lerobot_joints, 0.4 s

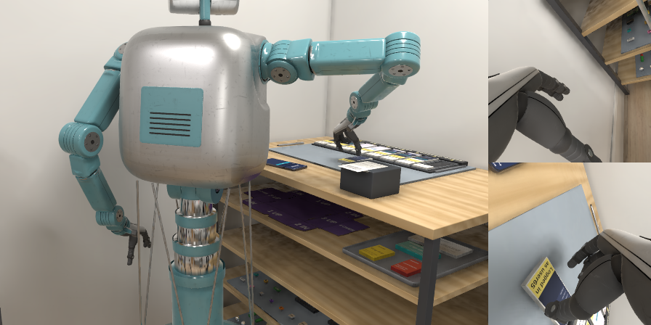R joints 49 99 -70 126 67 -19 -24, 403 -392 891, 35 -24 -91, 57 82 0, 41, tips 15 8 124, 15 85 126, 7 43 74. L joints -41 10 -4 77 17 17 -7, 100 270 532, 14 0 -99, -99 0 -14, 96, tips 15 12 123, 21 -106 124, 4 -106 125. Torso joints 290. Base. Camera -1183 -568 1200, 92 32 -22, 33 -94 1
{"right_j1.pos": 48.6, "right_j2.pos": 98.9, "right_j3.pos": -70.4, "right_j4.pos": 125.9, "right_j5.pos": 66.5, "right_j6.pos": -19.1, "right_j7.pos": -23.6, "right_grip.pos": 42, "right_thumb_x.pos": 15.0, "right_thumb_y.pos": 8.5, "right_thumb_z.pos": 124.4, "right_index_x.pos": 15.1, "right_index_y.pos": 85.0, "right_index_z.pos": 125.8, "right_middle_x.pos": 6.6, "right_middle_y.pos": 43.3, "right_middle_z.pos": 74.1, "left_j1.pos": -40.8, "left_j2.pos": 9.6, "left_j3.pos": -4.2, "left_j4.pos": 77.1, "left_j5.pos": 16.9, "left_j6.pos": 17.3, "left_j7.pos": -6.7, "left_grip.pos": 100, "left_thumb_x.pos": 15.1, "left_thumb_y.pos": 12.0, "left_thumb_z.pos": 123.1, "left_index_x.pos": 21.2, "left_index_y.pos": -105.7, "left_index_z.pos": 124.2, "left_middle_x.pos": 4.1, "left_middle_y.pos": -106.2, "left_middle_z.pos": 125.3, "t1.pos": 289.5, "forward.pos": 0.0, "left.pos": 0.0, "turn_left.pos": 0.0}

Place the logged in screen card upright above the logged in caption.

{"right_j1.pos": 48.8, "right_j2.pos": 98.5, "right_j3.pos": -70.9, "right_j4.pos": 126.3, "right_j5.pos": 64.0, "right_j6.pos": -19.3, "right_j7.pos": -21.1, "right_grip.pos": 42, "right_thumb_x.pos": 14.9, "right_thumb_y.pos": 8.6, "right_thumb_z.pos": 124.4, "right_index_x.pos": 15.1, "right_index_y.pos": 84.8, "right_index_z.pos": 125.8, "right_middle_x.pos": 6.6, "right_middle_y.pos": 43.3, "right_middle_z.pos": 73.7, "left_j1.pos": -40.8, "left_j2.pos": 9.6, "left_j3.pos": -4.2, "left_j4.pos": 77.1, "left_j5.pos": 16.9, "left_j6.pos": 17.3, "left_j7.pos": -6.7, "left_grip.pos": 100, "left_thumb_x.pos": 15.1, "left_thumb_y.pos": 11.9, "left_thumb_z.pos": 123.1, "left_index_x.pos": 21.2, "left_index_y.pos": -105.6, "left_index_z.pos": 124.3, "left_middle_x.pos": 4.1, "left_middle_y.pos": -106.1, "left_middle_z.pos": 125.3, "t1.pos": 289.6, "forward.pos": -0.1, "left.pos": 0.0, "turn_left.pos": 0.0}
